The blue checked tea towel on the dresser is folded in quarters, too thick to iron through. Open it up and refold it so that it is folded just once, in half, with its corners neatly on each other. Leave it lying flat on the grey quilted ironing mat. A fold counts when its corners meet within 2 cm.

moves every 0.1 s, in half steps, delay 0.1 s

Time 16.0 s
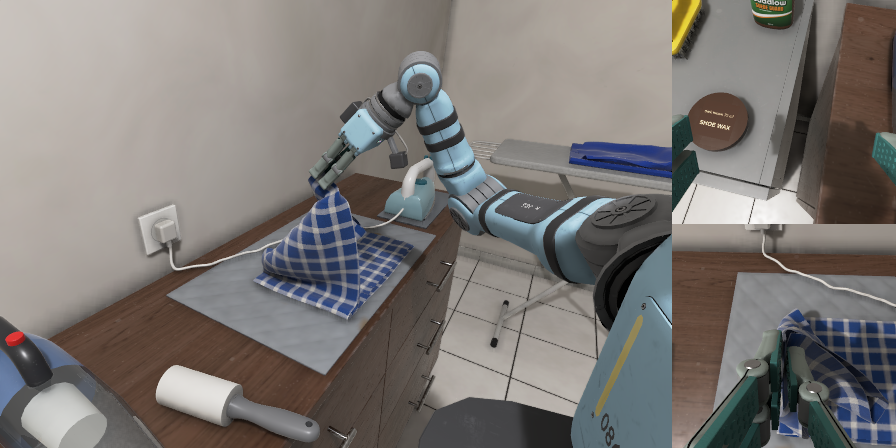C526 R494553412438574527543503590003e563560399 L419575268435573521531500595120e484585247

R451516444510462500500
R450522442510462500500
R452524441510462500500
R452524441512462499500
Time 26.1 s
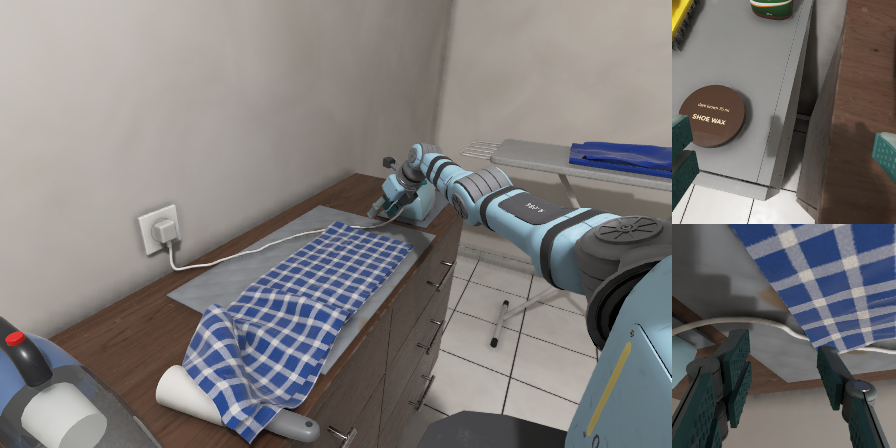C526 R533604489468580551417502444050e564557401 L419582268435573521531500595120e485591247

R500544500e500542500 L500544500e501544497
R500538500e500540500 L500538500e499540498
R500536500e500542500 L502538499e497540499
R500526500e503540501 L499526498e493532500
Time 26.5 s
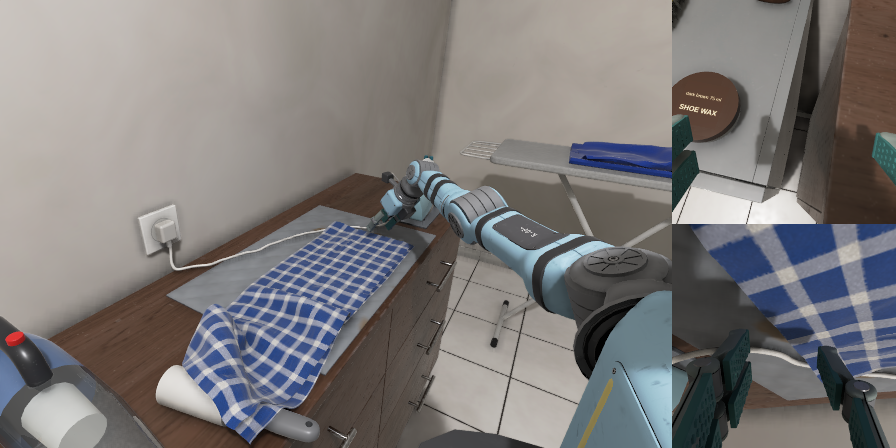C526 R533614489468580551417502444050e564566400 L419592268435573521531500595120e485601247

L499510498
hold
hold
hold
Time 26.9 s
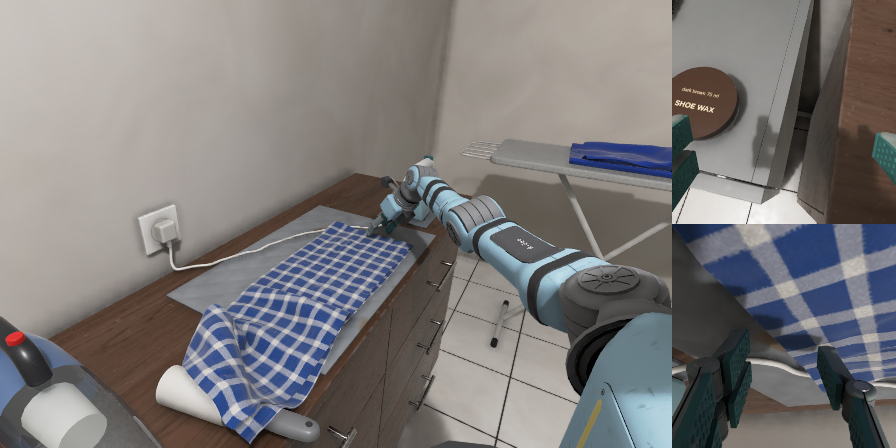C526 R533616489468580551417502444050e564570401 L419594268435573521531500595120e484605247

hold
R500502500
R500506500
R500510500
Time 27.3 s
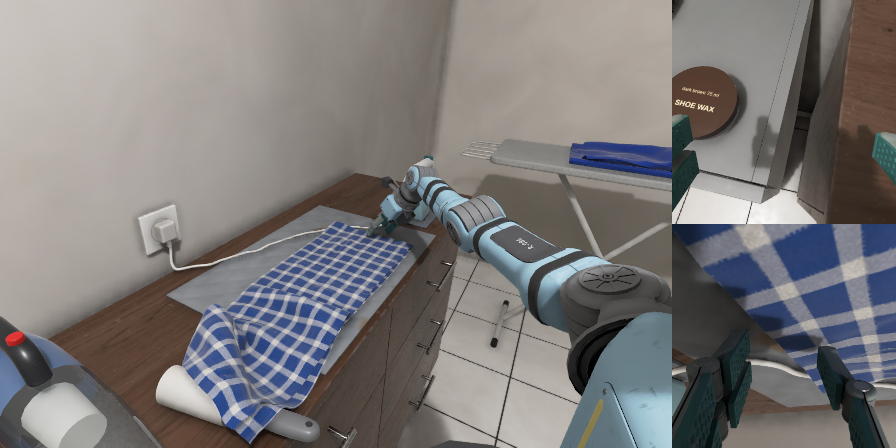C526 R533616489468580551417502444050e563570401 L419594268435573521531500595120e484605247

R500512500
R502512499
R502510499 L500500500
R502512499
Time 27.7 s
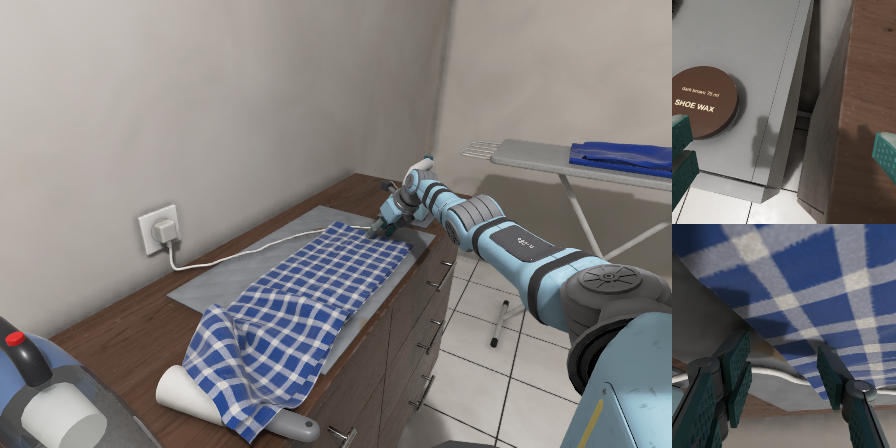C526 R533618489468580551417502444050e563570400 L419594268435573521531500595120e484605247

R500500500
hold
hold
hold
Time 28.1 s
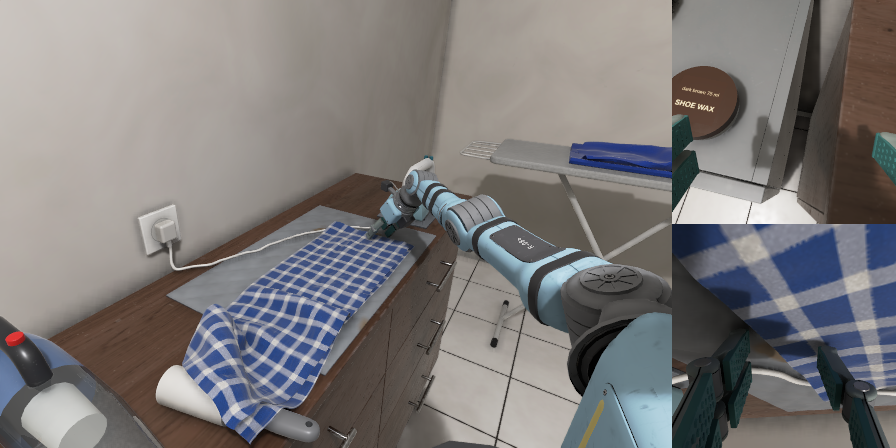C526 R533619489468580551417503444050e563570400 L419594268435573521531500595120e484605247

hold
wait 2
Re506512501
R498498497501502502500e520536498
R490498485
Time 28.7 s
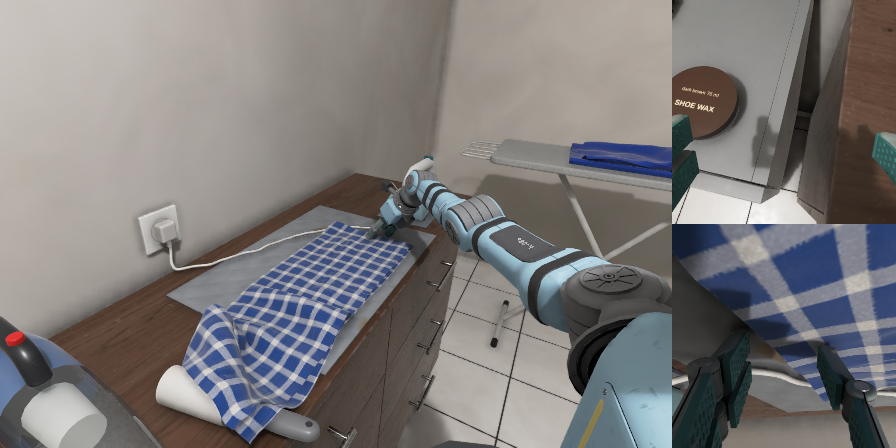C526 R533619489468580551417502444050e563570400 L419594268435573521531500595120e484605247

R485502474500498500500
R483504473
R489502481
hold
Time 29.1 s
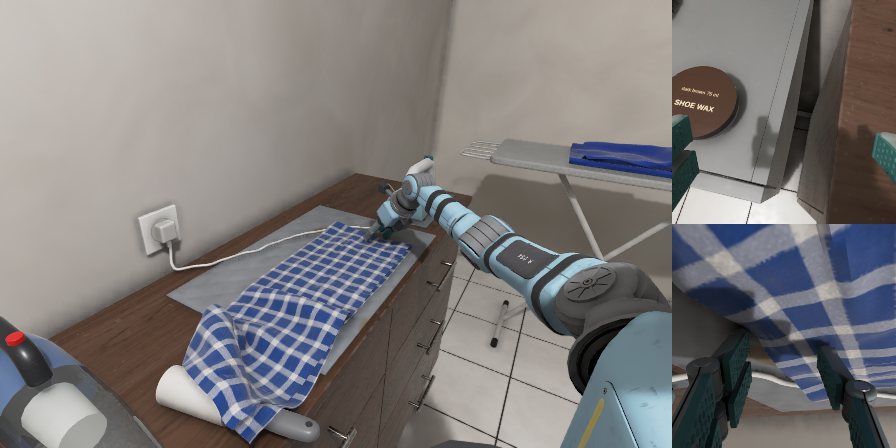C526 R531619485469580552417503444050e571580400 L419594268435573521531500595120e484605247

hold
R500502500498500501460
R500500500498500501460
R499500498498500501460
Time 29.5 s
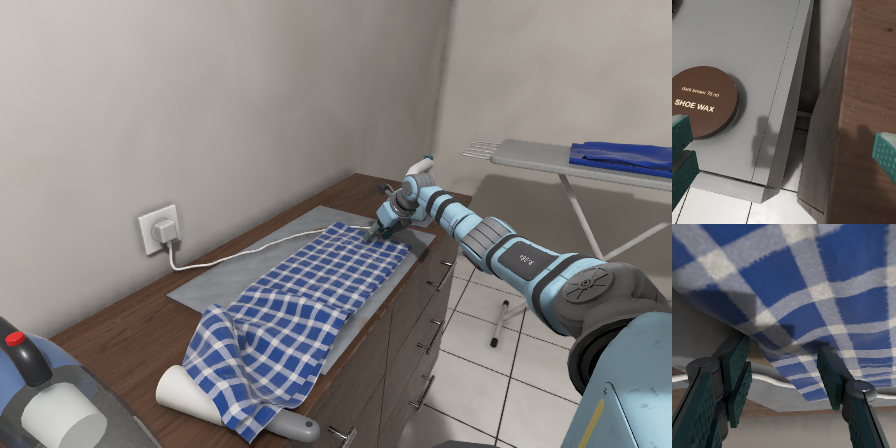C526 R531619484468580551417503444047e572580400 L419594268435573521531500595120e484605247

R497500499498500501460
hold
hold
hold
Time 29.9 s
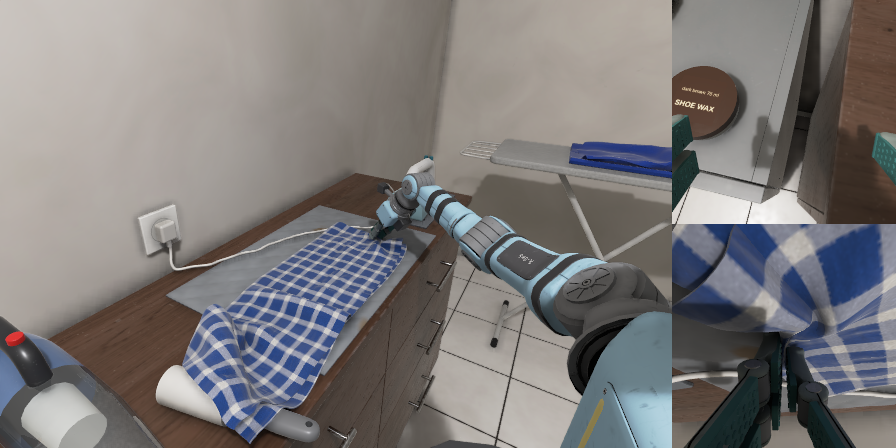C526 R530618484468580551417502444002e571580400 L419594268435573521531500595120e484605247

hold
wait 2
R503492505
R507484510
R512480521503500501500
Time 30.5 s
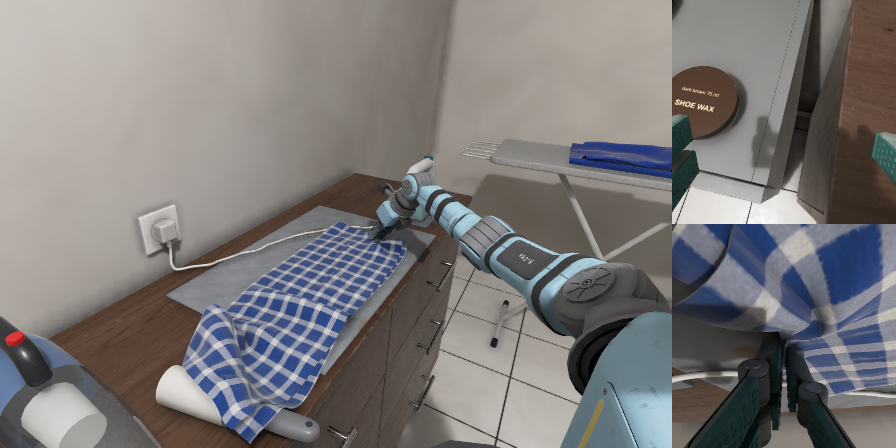C526 R531618484468580550417502444002e571579400 L419594268435573521531500595120e484605247

R517480527504502499500
R514486524
R509492516
hold
